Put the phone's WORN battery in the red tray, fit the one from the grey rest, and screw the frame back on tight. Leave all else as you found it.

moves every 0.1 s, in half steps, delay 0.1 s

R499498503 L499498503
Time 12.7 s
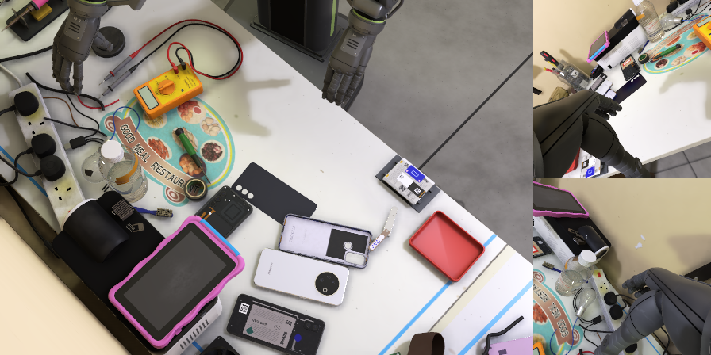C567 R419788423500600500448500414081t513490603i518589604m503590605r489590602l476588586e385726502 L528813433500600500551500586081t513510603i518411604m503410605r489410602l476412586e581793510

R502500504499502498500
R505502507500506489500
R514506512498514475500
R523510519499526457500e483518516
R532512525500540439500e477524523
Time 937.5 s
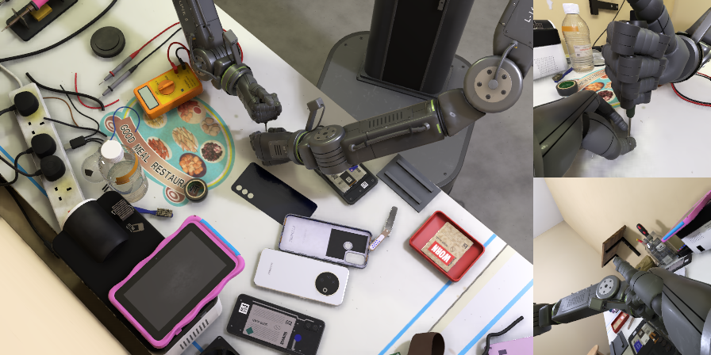C567 R506814419598492484483484403000t559578567i519536549m505534543r490533539l477530541e452778503 L492843418485577562597500524006t513474604i513447605m505463562r492466555l482467550e589783410

R500498500
Lt497500501
hold
hold
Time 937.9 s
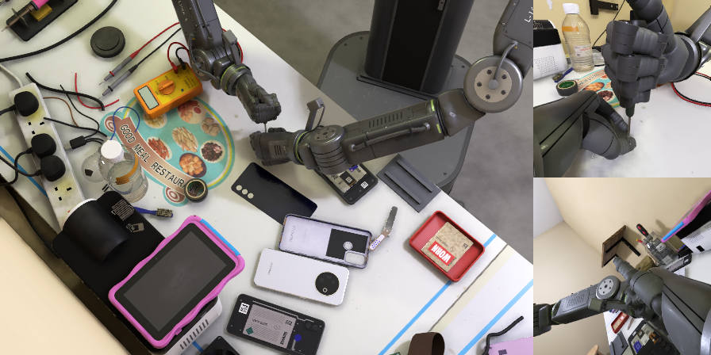C567 R505814419598492484483484403000t559578567i519536549m505534543r490533539l477530541e452778503 L492843418485577562597500524005t513473605i513448605m505463562r492466555l482467550e589783410

L503502503i500499500
hold
Lt496501499
Lt498493499i500504500
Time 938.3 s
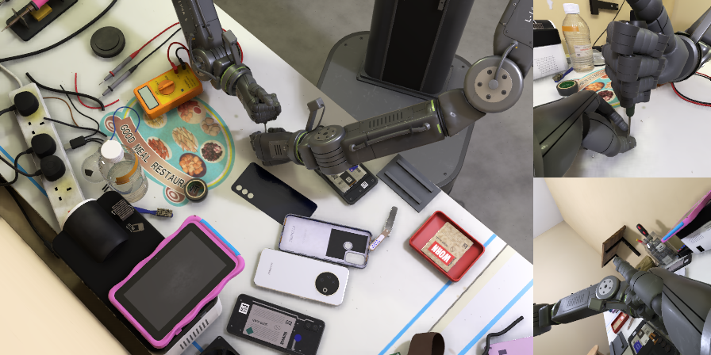C567 R505814419598492484483484403000t559578567i519536549m505534543r490533539l477530541e452778503 L492843418485577562597500524005t513473605i513447605m505463562r492466555l482467550e589783410

Lt499494499i500504500
Li500504500
Lt499495500i501504500
Lt499500500i501505500
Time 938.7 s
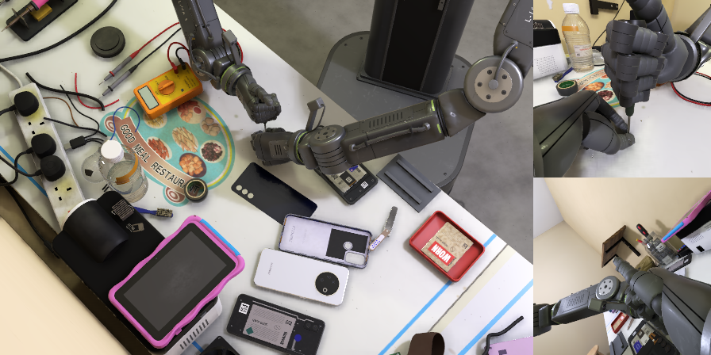C567 R505814419598492484483484403000t559578567i519536549m505534543r490533539l477530541e452778503 L492843418485577562597500524000t514468605i513451606m505463562r492466555l482467550e589783410

Li501505500
Lt498497499i500503499
Lt499493498i501504498m500500499r500500499l501500498
Lm500500497r500500497
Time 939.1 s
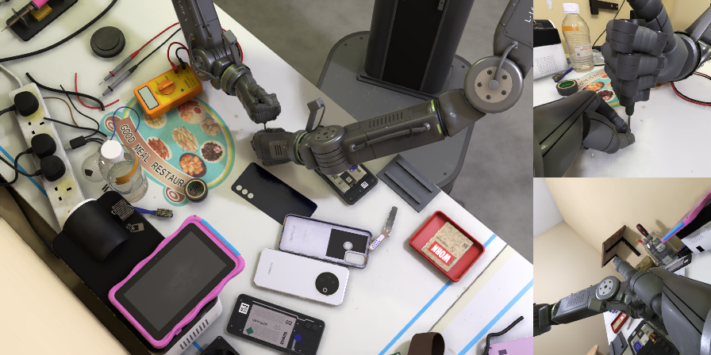C567 R505814419598492484483484403000t559578567i519536549m505534543r490533539l477530541e452777503 L492843418485577562597500524000t514468605i514456605m505463562r492466555l482467550e589783410

hold
Li500504498m500500497r500500498l500500498
Lm500500497r500500498l500500498
Li500504499
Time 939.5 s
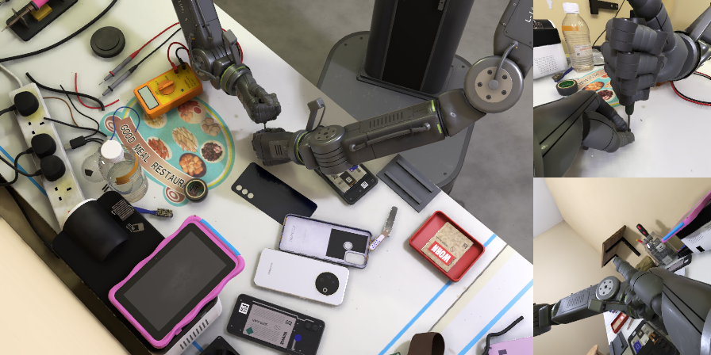C567 R505814419598492484483484403000t559578567i519536549m505534543r490533539l477530541e452777503 L492843418485577562597500524000t515466605i514455605m505463558r492466552l482467547e589783410

hold
hold
R503498501 Lr500499499l500499499
R503494501
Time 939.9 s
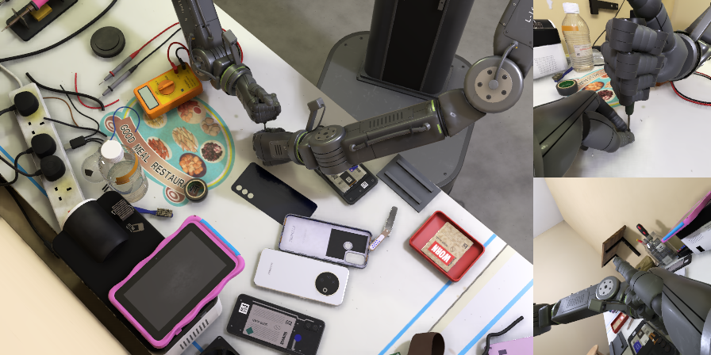C567 R505814419598492484483484403000t559578567i519536549m505534543r490533539l477530541e452777503 L492843418485577562597500524000t515466605i514456605m505463557r492466551l482467546e589783410

R501490502
R501486502
R503482501
R503480503
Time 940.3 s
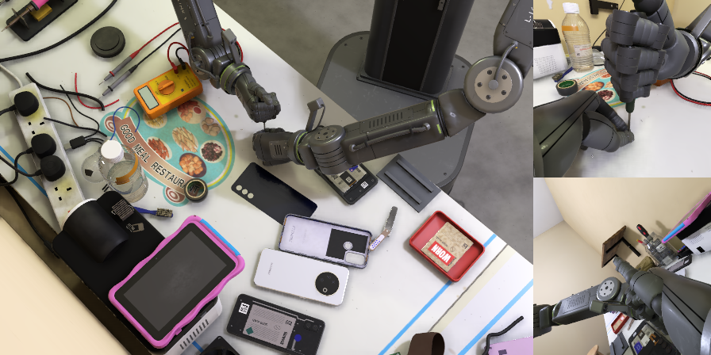C567 R505813419598492484483484403000t559578567i519536549m505534543r490533539l477530541e451776504 L492843418485577562597500523000t515464604i514457605m505463557r492465550l482466546e589783410

R500480506
R500484506
hold
hold
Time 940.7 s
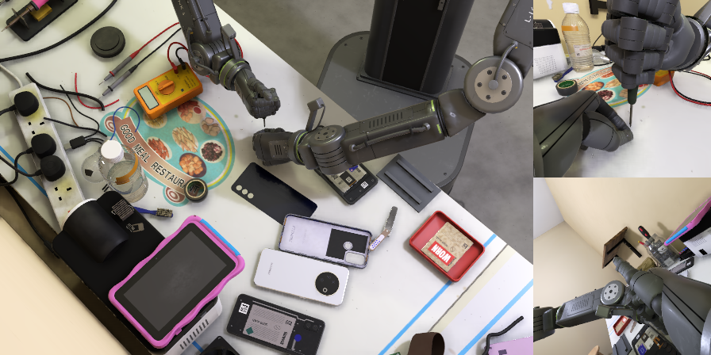C567 R505810419598492484483484403000t559578567i519536549m505534543r490533539l477530541e450775505 L492843418485577562597500523000t514464604i514456605m505463557r492465550l482466546e589783410

hold
R498474516
R495452530
R491438545
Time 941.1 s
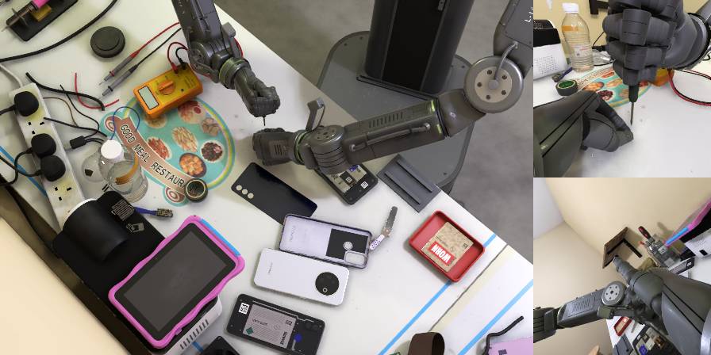C567 R505808420598492484483484403000t559578567i519536549m505534543r490533539l477530541e449772507 L492843418485577562597500523000t514464604i514456605m505463557r492465550l482466546e589783410

R490442554
R484460572
R481480588
R475492601
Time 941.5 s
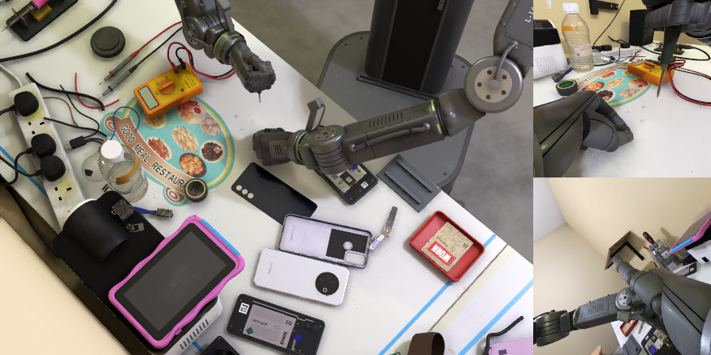C567 R502799431598492483482484403000t559578567i519536549m505534543r490533539l477530541e447761516 L492843418485577562597500523000t514464604i514456605m505463557r492465550l482466546e589783410

R475498606
R475498606
R476500608
R476500608
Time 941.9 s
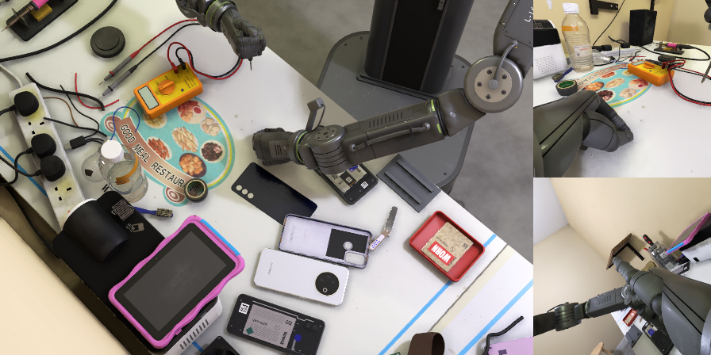C567 R498799449598492483482485403000t559578567i519536549m505534543r490533539l477530541e446750524 L492843418485577562597500523000t514464604i514456605m505463557r492465550l482466546e589783410

R476500603
R484498572
R492498538
hold
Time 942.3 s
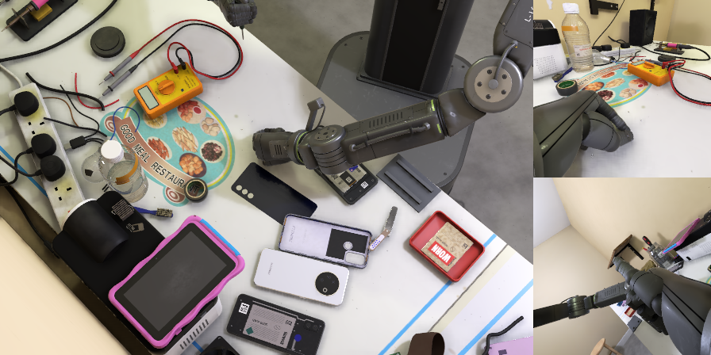C567 R494798464598492483482484403000t559578567i519536549m505534543r490533539l477530541e447743527 L492843418485577562597500523000t514464604i514455605m505463557r492465550l482466546e589783410

R502500504
hold
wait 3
R504500500
hold
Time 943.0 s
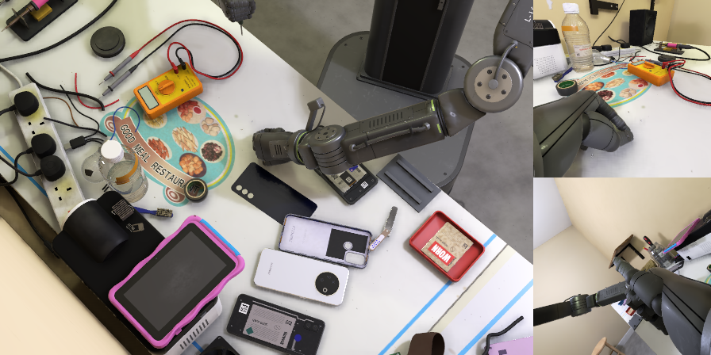C567 R494799465598492484483484403000t559578567i519536549m505534543r490533539l477530541e447743527 L492843418485577562597500523000t514464604i514456605m505463557r492465550l482466546e589783410

hold
hold
L503494501
L503490501497500499500
L502488504485500495500t499497499
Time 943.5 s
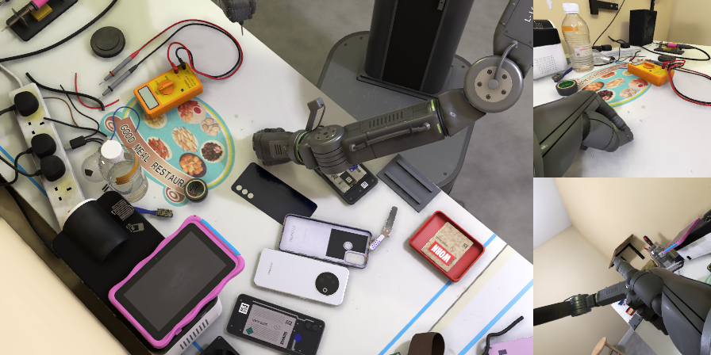C567 R494799465598492484483484403000t559578567i519536549m505534543r490533539l477530541e447744527 L492843418485577562597500523000t514464604i514455605m505463557r492465550l482466546e589782410

L500488504471500493500t500496499
L500490506459500491500
L501492508454500489500t500496499e478422473
L502494510454500489500e471428482
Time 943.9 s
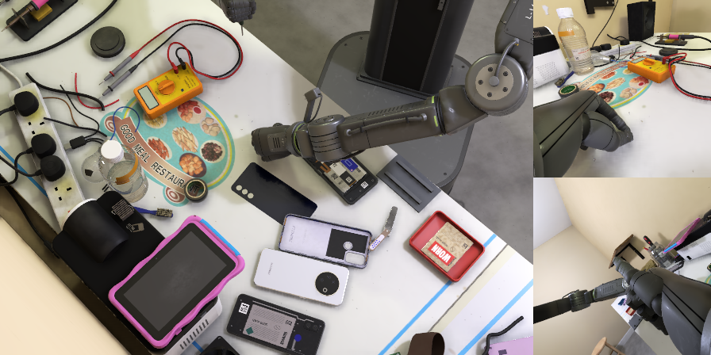C567 R494799465598492484483484403000t559578567i519536549m505534543r490533539l477530541e447744527 L492842418488587548597500524000t513464604i514455605m505463557r492465550l482466546e587772405

L502496510454500489500e474454494
L501496508454500489500e484486503
L499496509452500490500e489514511
L499494507452500490500e496534517
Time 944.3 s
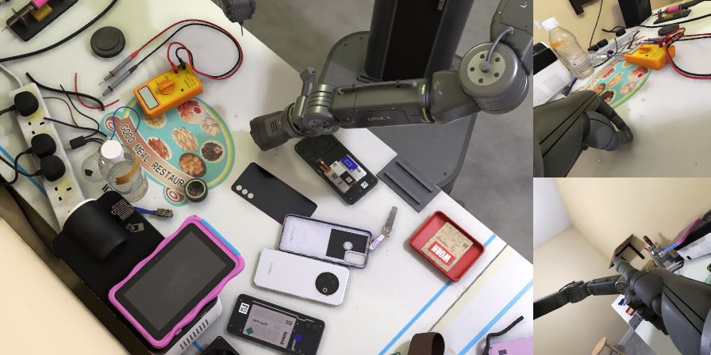C567 R494799465598492484483484403000t559578567i519536549m505534543r490533539l477530541e447744527 L492842419495597523597499523000t513464604i514455605m505463557r492465550l482466546e584767404

L499496507450498490500e492542523
L499496507450498490500e490544528
L499496507450498490500t500497499i501503499e485544532
L499496507452500488500e481546538
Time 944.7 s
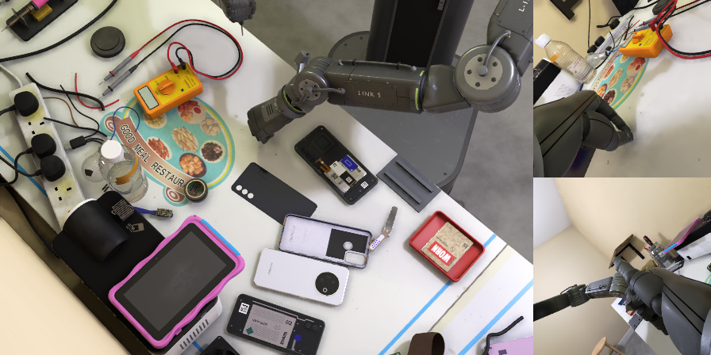C567 R494799465598492484483484403000t559578567i519536549m505534543r490533539l477530541e447744527 L492842419501600494597500524000t513464604i514455605m505463557r492465550l482466546e583775408

L499498509452500488500e481548543
L501500508452500488500e478548546
L499500509454500489500e479544548
L500502506461500490500e481536543
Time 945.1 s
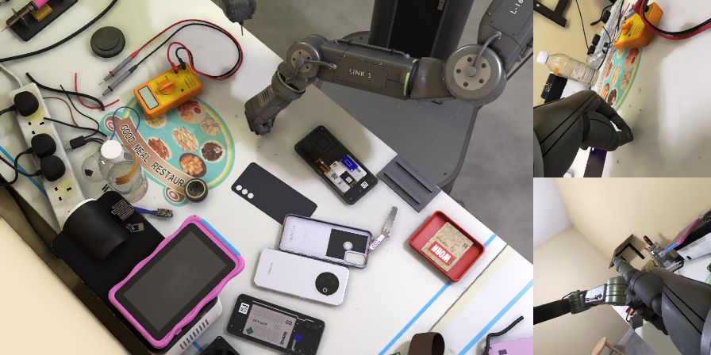C567 R494799465598492484483484403000t559578567i519536549m505534543r490533539l477530541e447744527 L492841419508594466597500524000t513464604i514455605m505463557r492465550l482466546e580783416

L500504506471500493500
L503508503e493522525
L503508503e500520520
hold
